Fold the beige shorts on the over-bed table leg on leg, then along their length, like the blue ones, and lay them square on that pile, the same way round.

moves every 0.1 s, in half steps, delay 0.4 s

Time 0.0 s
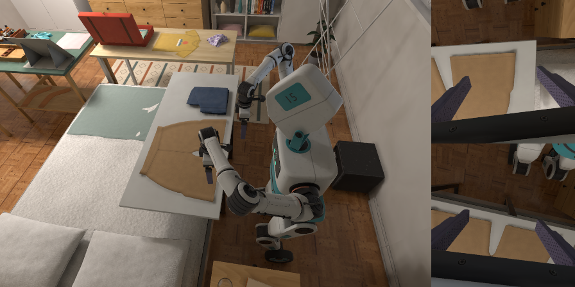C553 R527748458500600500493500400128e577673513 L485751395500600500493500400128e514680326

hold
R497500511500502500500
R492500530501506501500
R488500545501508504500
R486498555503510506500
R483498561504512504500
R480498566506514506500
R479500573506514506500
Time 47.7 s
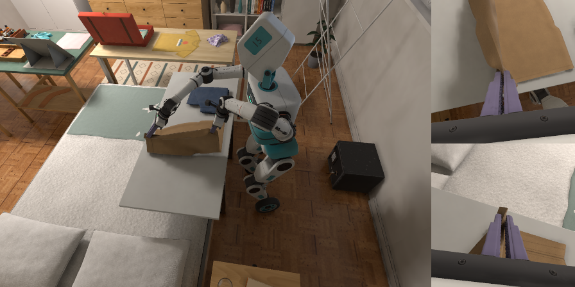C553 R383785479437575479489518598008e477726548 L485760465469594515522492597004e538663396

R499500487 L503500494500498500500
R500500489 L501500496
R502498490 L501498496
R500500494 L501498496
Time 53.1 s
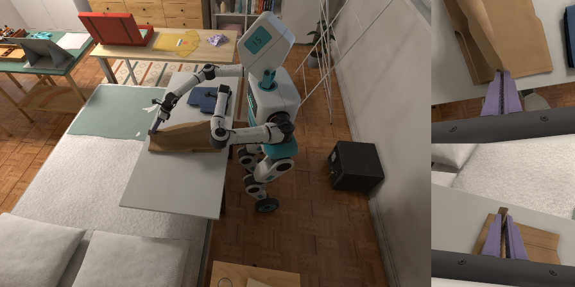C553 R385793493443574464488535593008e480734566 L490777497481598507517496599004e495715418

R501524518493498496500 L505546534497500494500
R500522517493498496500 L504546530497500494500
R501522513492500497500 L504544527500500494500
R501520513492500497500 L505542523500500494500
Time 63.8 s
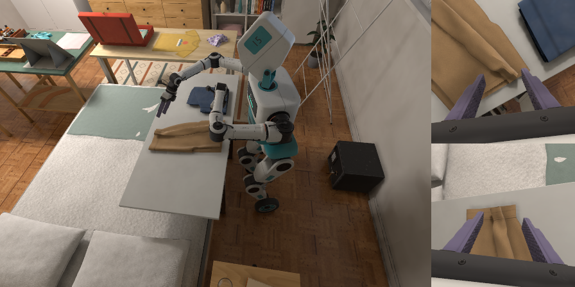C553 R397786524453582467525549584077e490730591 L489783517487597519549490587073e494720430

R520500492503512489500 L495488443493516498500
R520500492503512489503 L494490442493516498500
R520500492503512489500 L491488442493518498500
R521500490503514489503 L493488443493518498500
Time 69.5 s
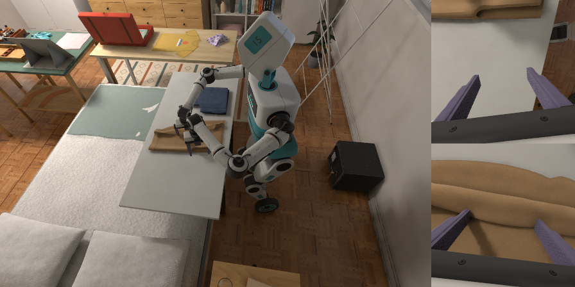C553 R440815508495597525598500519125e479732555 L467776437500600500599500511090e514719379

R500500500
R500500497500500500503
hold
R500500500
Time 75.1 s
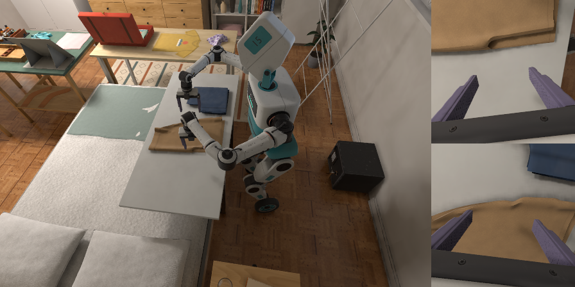C553 R446790534500600492600500492116e494722597 L457787457501600507600499502098e504724393

R505520485494502500500 L477526545504506501500
R505518485 L478524543504506501503
R506516489496500501500 L481520541506506503500
R504516490496500501497 L482518534506504503500
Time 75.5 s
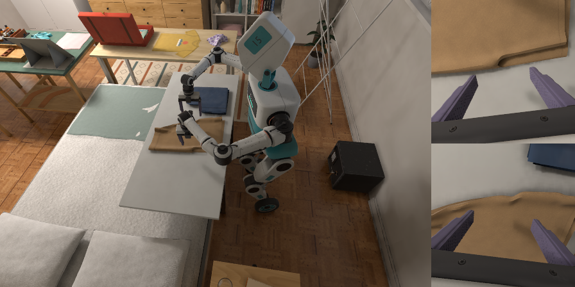C553 R447795530499599488600500491108e494724597 L451793468501599512600499496101e499728402

R503514492497500500500 L487516527504502501500
R503510492497500500500 L488512522503502500500
L493506513
hold
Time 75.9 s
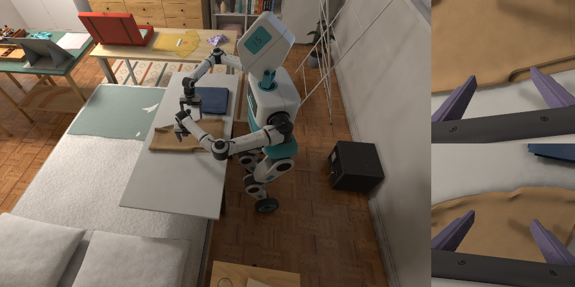C553 R448799527499599484600500490105e494727597 L446798478501599516600500491104e497731411

hold
R500504500 L500504500
R500510500 L500508500
R500516500 L501514501
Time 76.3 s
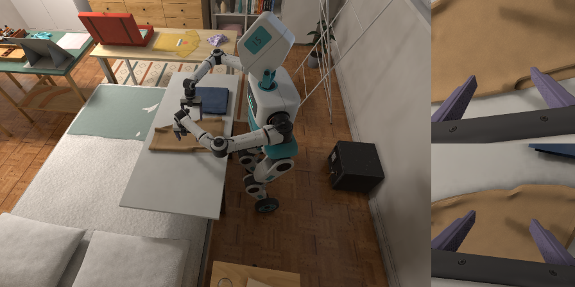C553 R449801526499598483599500490105e494728598 L444801482502598517600500490104e496733416

R500518500 L500520503
R500522500 L500524503
R500526500 L500526503
R500528500 L501528501
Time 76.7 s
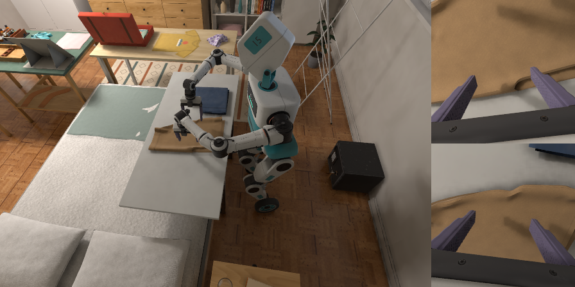C553 R449802526499598483599500490105e494728598 L444802482501598517600500490104e496733416

R500528500 L501528504
R501528501 L501528504
R501526501 L500526503
R500524500 L500524503
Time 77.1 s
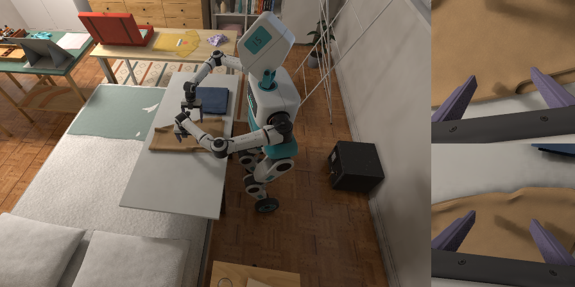C553 R449807526499598483599499490105e494730597 L445807482502598517600500490104e496736417

R500520500 L501520501
R500516500e499498499 L501516501
R500512500 L500510500
hold
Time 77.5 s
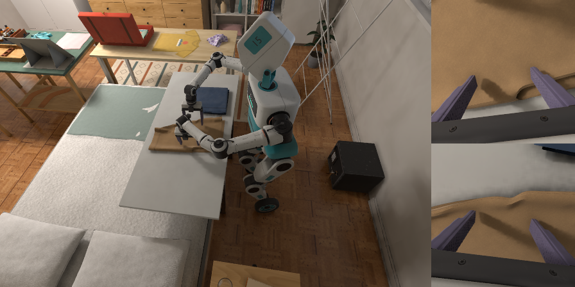C553 R449813526499598483599499490105e494733597 L445813483501598517600500490104e496739418

L500502500
hold
hold
R500504500 L500504500
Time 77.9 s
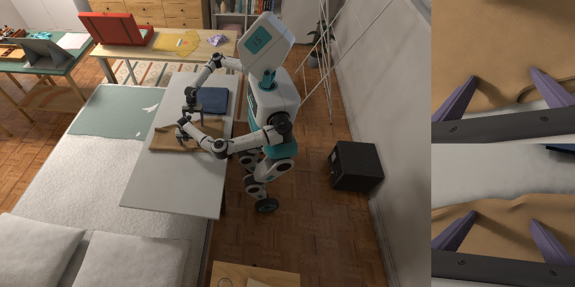C553 R449816526499598483599500490105e494733596 L445816483501598517600500490104e497741419

hold
R500506500 L500506500
R500508500500500500493 L499508501500502500494
hold
L500506500
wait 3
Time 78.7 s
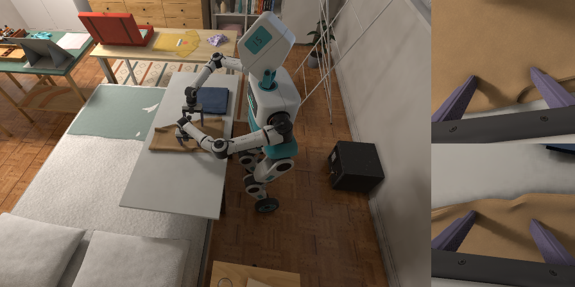C553 R449817526498598483599500490105e494734596 L445817483502599517599500490104e497741419

R500508500499500499493 L499506499500500500493
hold
hold
R500508500501500499493 L500506500500500500493
hold
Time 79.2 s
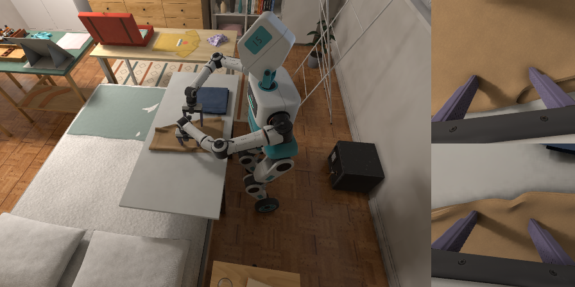C553 R449817526498598483599500490098e494734596 L445817483501599517599500489098e497741419

hold
R503506500
R503506500500500500493 L499506499500498500493
hold
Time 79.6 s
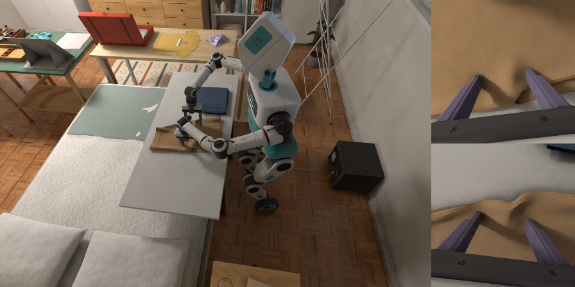C553 R449817526499598483599500490085e494734596 L445817483501599517599500489085e497741419

L499506499500500500500
hold
R500506500499500499493 L499506499500500500494
hold
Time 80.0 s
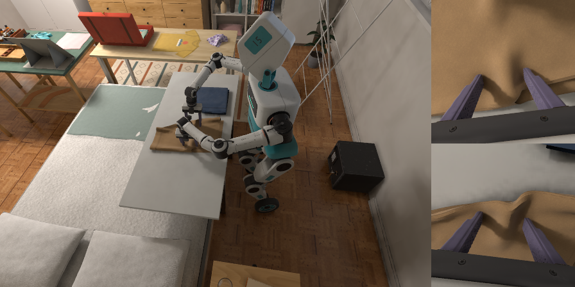C553 R449817526498599483599500490078e494734596 L445817483501599517600500490078e497741419

hold
hold
R501508501501500499494 L500506500500500500492
hold
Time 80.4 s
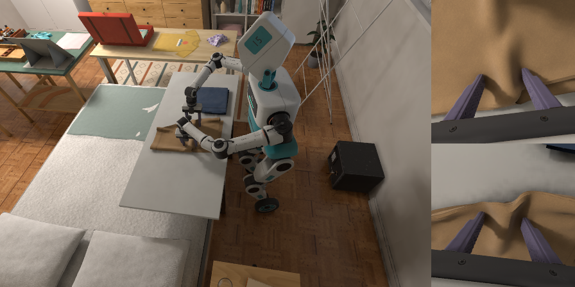C553 R449817526498598482599500490071e494734596 L445817483501598517599501490072e497741419

hold
hold
R501506501500500500493 L499506499500500500494
hold
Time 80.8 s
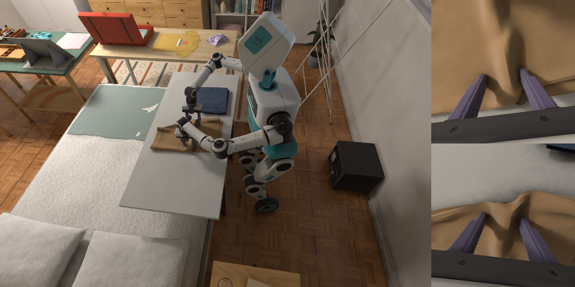C553 R449817526499598483599500490065e494734596 L445817483501598517599501490065e497741419

hold
hold
R500506500500500497493 L499506499500500500493
hold
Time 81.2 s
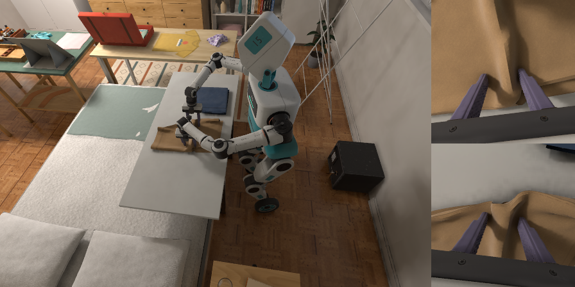C553 R449817526498598483599500490059e494734596 L445817483501598517599501489059e497741419

R501506501500500500500
hold
R500506500500500500493 L501506499500498500493
hold
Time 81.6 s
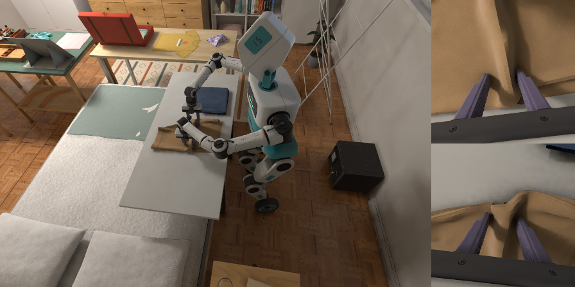C553 R449817526499598483599499490052e494734596 L445817483501598517599501489052e497741419

L499506499
hold
R501506501500500497493 L499506499500500500493
hold
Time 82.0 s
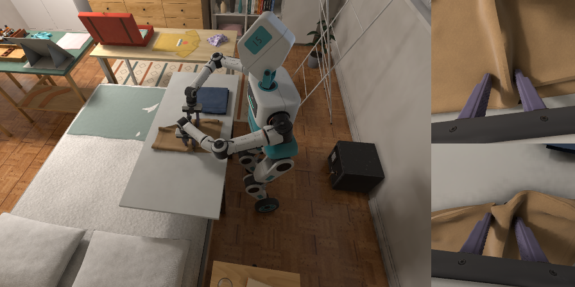C553 R449817526498598483599500490045e494734596 L445816483501598518599501490045e497741419

hold
R501508501500500500500
R501508501500500500493 L500506497500500500493
hold
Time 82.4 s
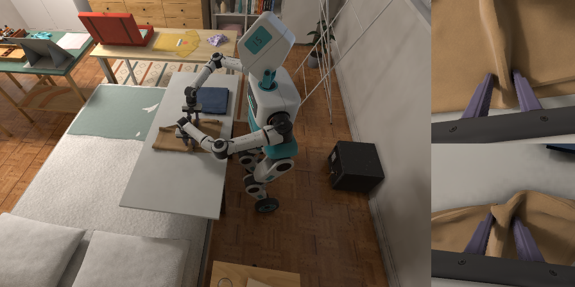C553 R449816526499598482599499490039e494734596 L445817483501598518599501490039e497741419

hold
hold
R503506500501500499493 L499506499499500499493
hold
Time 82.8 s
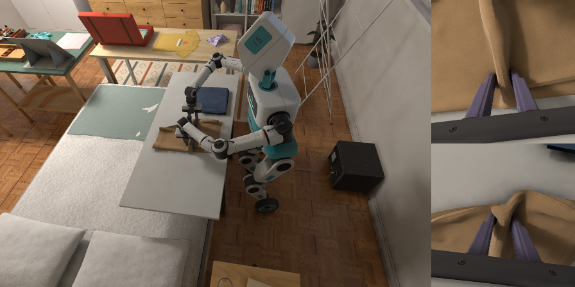C553 R449816526498598482599500490032e494734596 L445816483501598518599501490032e497741419

hold
hold
R501506501500500497493 L500506500500500500493
hold
L499506499
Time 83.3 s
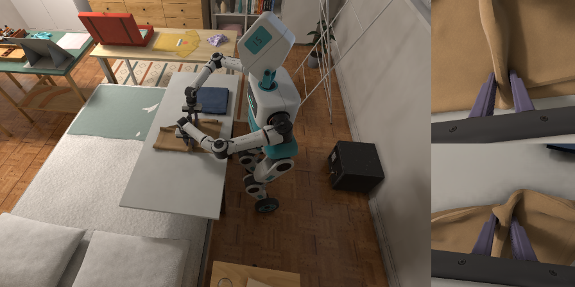C553 R449816526498598483599500490025e494734596 L445817483501598517599500490026e497741419

hold
R501508501500500500493 L499506499500500500493
hold
hold
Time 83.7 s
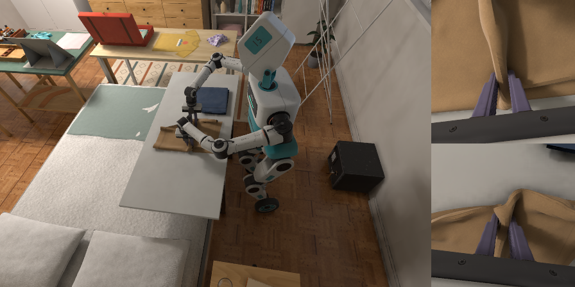C553 R449816526499598483599500490019e494734596 L445816483501598517599500489020e497741419

hold
R503508503500500497494 L499506499500498500493
hold
hold
hold
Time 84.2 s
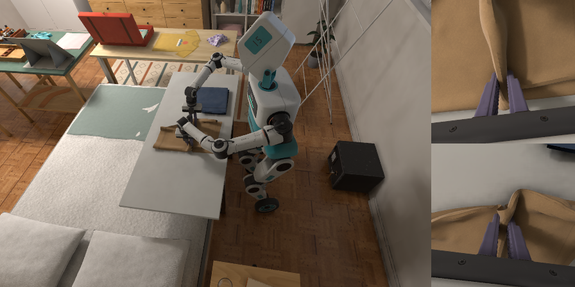C553 R449816526498598482599500490014e494734596 L445816483501598517599500489015e497741419

R501508501501500499494 L500508497500500500494
hold
R504508501501500499495
R504508501501500499495
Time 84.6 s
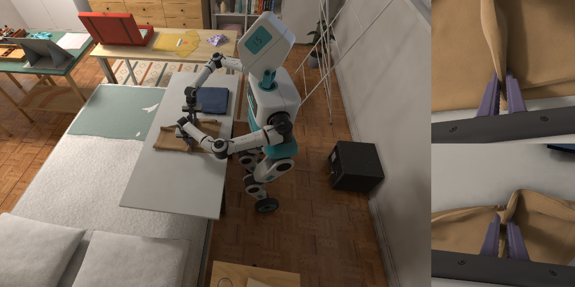C553 R449816526498598482599500490011e494734596 L445816484501598518599501490012e497741419

R504508501500500497495
hold
hold
hold
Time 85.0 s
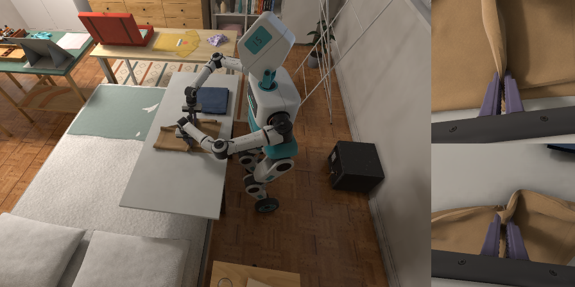C553 R449816526498598483599500490010e494734596 L445816484501598518599501490007e497741419

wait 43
R503502503 L500500497
R504494501 L500492497
R503484500 L500482497
R501476501 L499474499
R500468503 L500470500
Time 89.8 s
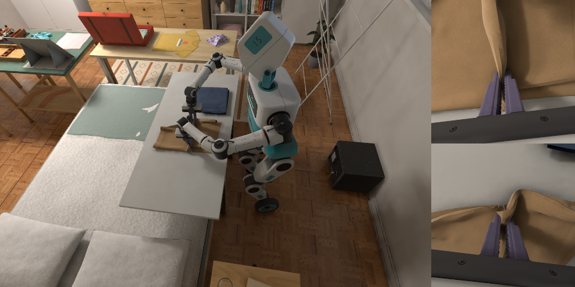C553 R449816526498598482600500490010e494734596 L445816484501598518599501490007e497741419

R500466500 L500468500
R500464500 L500464500
R500464500 L500462500
R500464500 L500464500
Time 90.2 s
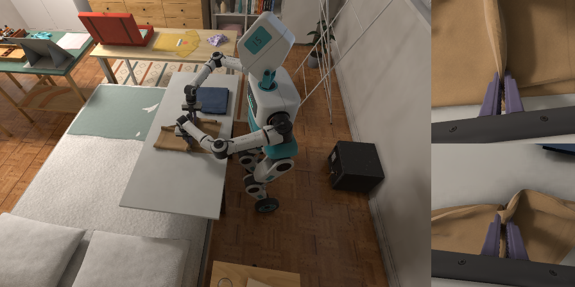C553 R449812526499598482600499490009e494732597 L445812483501598518599501490007e496739418

R500466500 L499466499
R500470500 L500470500
R500472500 L500472500
R500476500 L501476499
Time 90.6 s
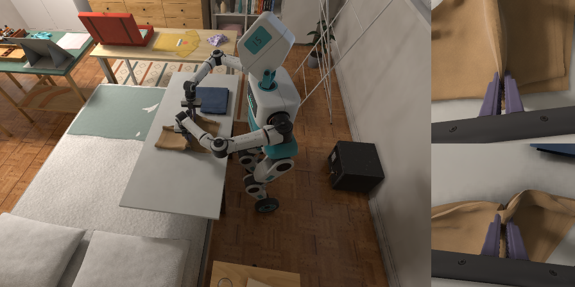C553 R449804526499598482599499490009e494729597 L445804483501598518599501490007e496735417

R500482500 L500482500
L500490500
hold
hold
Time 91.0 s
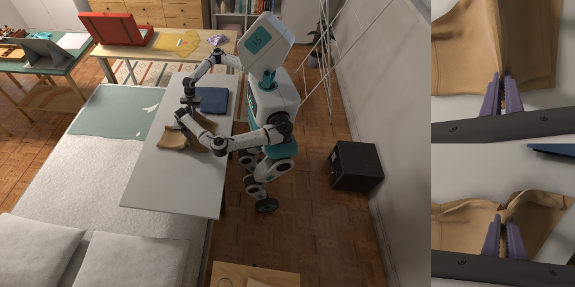C553 R449797526499598482599499490009e495727598 L445797483501598518599501490007e496732417

hold
R500496500 L500498500
R500484500 L500484500
R500470500 L500470500
R500462500 L500462500
R500460500 L499460499
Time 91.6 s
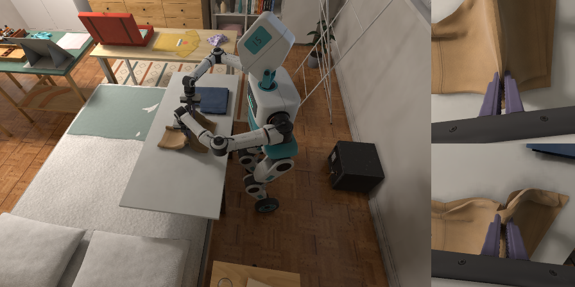C553 R449796526499598482599499490009e495726598 L445796483501598518599501490007e495731416

R500460500 L499460499
R500458500 L501460499
R500458500 L501458499
R500456500 L501456499499498499500
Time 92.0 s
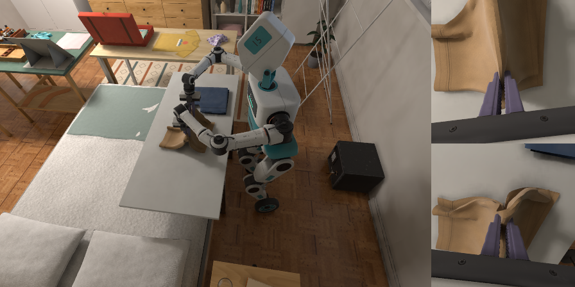C553 R449790526499598482599499490009e495724598 L445790483501598518599501490007e495728416

R499456499500498500500e499474496 L500456497
R499458499 L500456497
R500458497 L500456497499500501500
R499458499 L500458497
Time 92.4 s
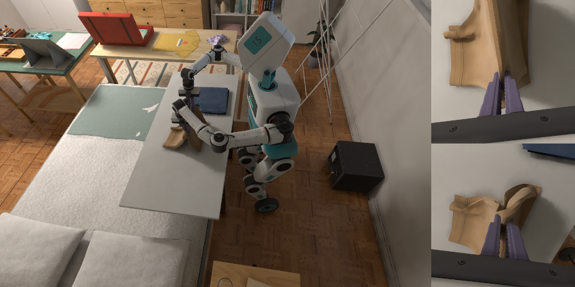C553 R449781526499598482599499490009e494721598 L445781483501598518599501490007e495723416

R499458499499498501500 L501458499500498500500
R499460499 L503460497
R497460497 L501462496497498500500
R499464496500498500500 L501464496497498500500
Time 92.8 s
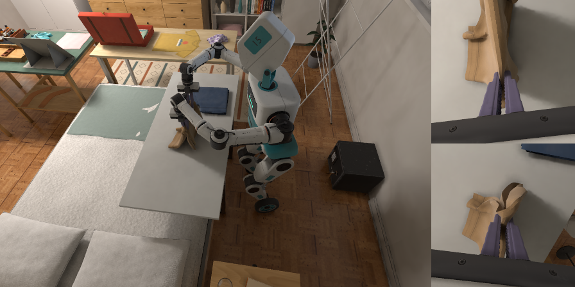C553 R449771525499598482600499491009e494716597 L445771483501599517600501491007e495718417

R497466497 L500466497
R499470499500498500500 L500470497500498500500
R497474497 L501474496
R497478497499498501500 L501476496499496501500
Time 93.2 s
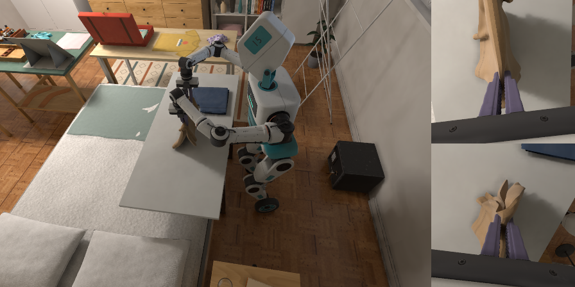C553 R448762525499598482600500492009e494712595 L445762482501599516600501492007e495713418

R499482496499496501500 L500482494
R497486494 L500486494497498500500
R496488493499496501500 L500488492497496500500
R494490491497494500500 L503490492497494500500
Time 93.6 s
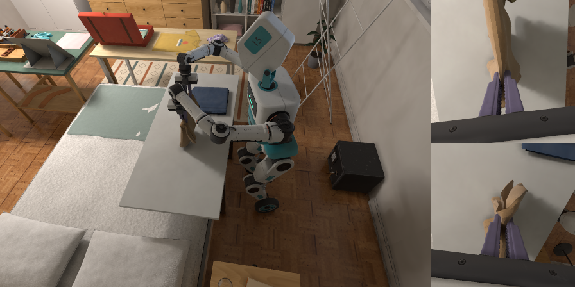C553 R448756524499598481600500493009e493710594 L445756481500599516600501493007e496710419

R493490490496494501500 L504490487497492500500
R492490489497494503500 L503492486497492500500
R490490484497490503500 L505492485496490501500
R488490481496488504500 L505492482496490501500
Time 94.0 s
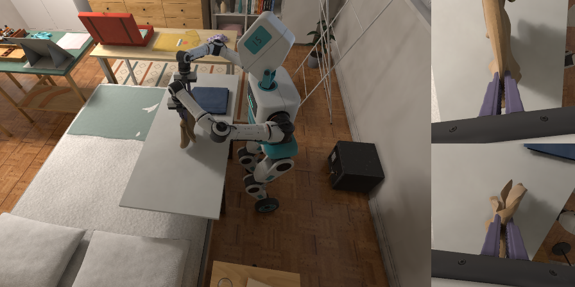C553 R447752523498598480600501496009e492709593 L445752480500599515600501496007e496707419

R486492480494488506500 L505490479496488501500
R486492477494488506500 L506490477494486503500
R485492476493486504500 L507492476494484503500
R482492473493486504500 L508494473494484503500
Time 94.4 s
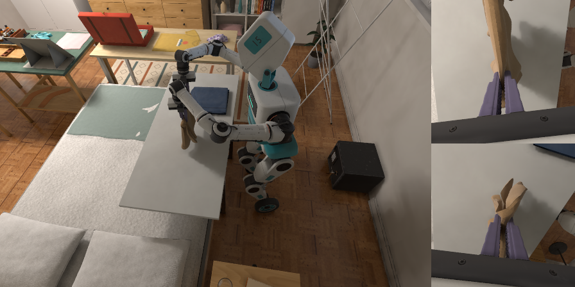C553 R445750520499598478600502502009e491708590 L446751477498599512600501503007e497706417

R482492470494484506500 L508494473494484503500
R481492469493482507500 L506492472493482504500
R481494466491482508500 L508492470491480503500
R479494464491482508500 L509494469493478504500
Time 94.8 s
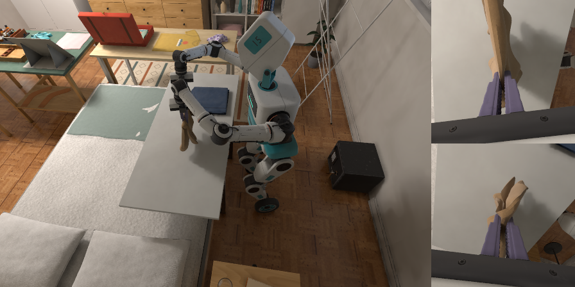C553 R442749515498596473599506512009e489708587 L448749473495600509599503513007e498705413

R477494461493482510500 L509494469493478504500e515478478
R477492459493480510500 L509494469493478504500e517468480
R477494459491480511500 L509494469493478504500e516474482
R478494457490480510500 L509496469493476507500
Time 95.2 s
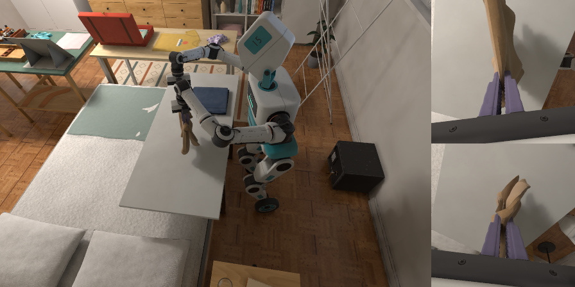C553 R438747507497595468596511525009e487709582 L449747466492600503596507526007e500703409

R477494456491480511500 L508496470493476507500
R477494453490480513500 L506496469493476507500
R475496451490480513500 L509496469493476507500
R475496451490478513500 L508496470494476508500
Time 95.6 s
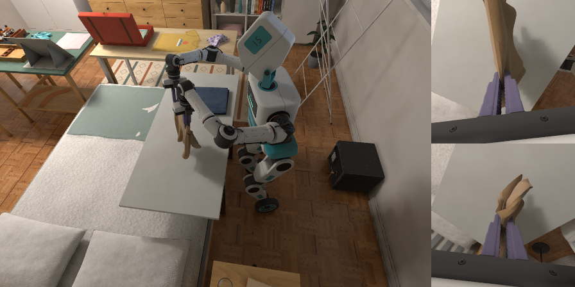C553 R433746498496592462590519538009e484709576 L451746460488599496590512542007e503698404

R477496450491478514500 L508496470494476508500e516482485
R478496449490480515500 L508496470494476508500e519472488
R478496449490482515500 L506498472496476510500e517478489
R478496449490482515500 L505498473496476510500
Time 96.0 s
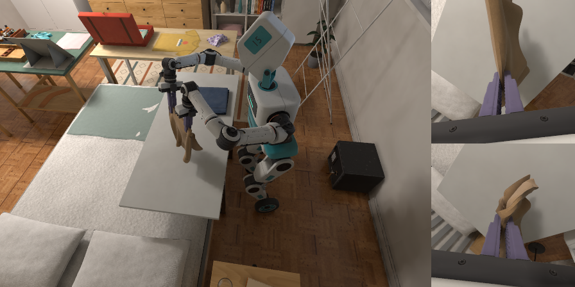C553 R428746488496589455581529551009e481710568 L452745453483598489580520557007e505696400

R480498447491480514500 L505498473496476510500
R481496449491480514500 L505498476494478511500
R484496449493482515500 L503498475494478511500
R482498450491484517500 L503496477497478511500
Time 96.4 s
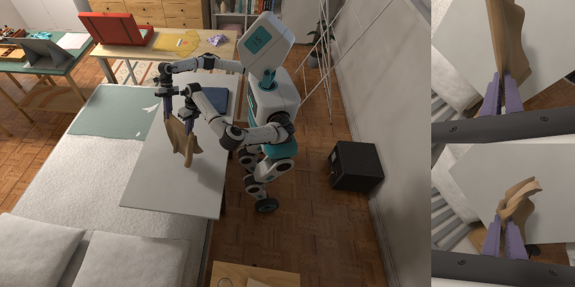C553 R423745476495585448568541561009e480712559 L454745447479596482566528570007e509692397

R482500450491484517500 L502498479497478511500
R484498449493484515500 L502500479497480511500
R484496449493484515500 L500498477497480511500
R487496455493486515500 L500498480497482511500
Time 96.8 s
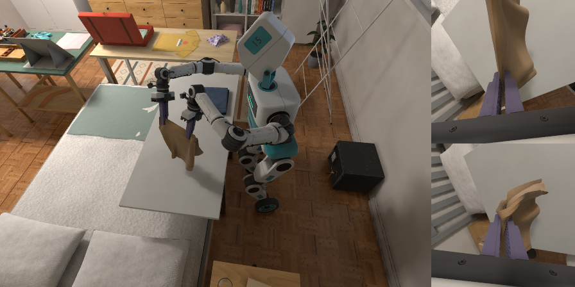C553 R419745465494581442553552567009e479712548 L454745441474593475550535579007e511690395

R491500473496492510500 L500498489498488507500
R496500493
hold
hold
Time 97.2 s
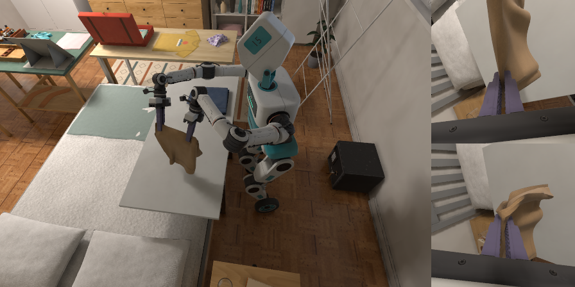C553 R415744453493577436538561570008e480712537 L455745436471590469534540585007e513690393

R500500500
hold
hold
hold
